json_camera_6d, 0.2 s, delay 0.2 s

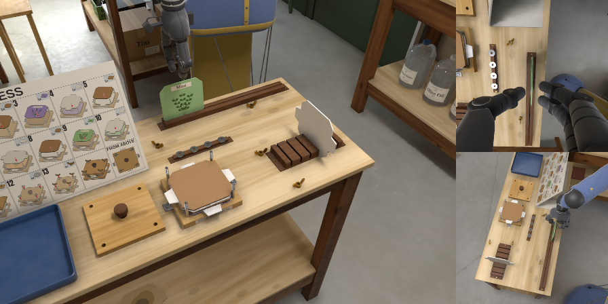R -137 -238 1070, 0 71 71, -44 -64 64, 24, tips 0 -24 176, 15 22 178, -15 23 178. Base. Camera 1626, 0 -71 -70
{"arm": {"position": [-0.137, -0.238, 1.070], "rotation": [-0.900, 0.309, -0.308, -0.436, -0.635, 0.637], "gripper": 0.024, "thumb": [0.000, -0.024, 0.176], "index": [0.015, 0.022, 0.178], "middle": [-0.015, 0.023, 0.178]}, "base": [0.000, 0.000, 0.000]}

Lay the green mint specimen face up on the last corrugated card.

{"arm": {"position": [-0.138, -0.220, 1.088], "rotation": [-0.900, 0.308, -0.309, -0.436, -0.635, 0.637], "gripper": 0.011, "thumb": [0.000, -0.017, 0.175], "index": [0.015, 0.017, 0.177], "middle": [-0.015, 0.016, 0.177]}, "base": [0.000, 0.000, 0.000]}
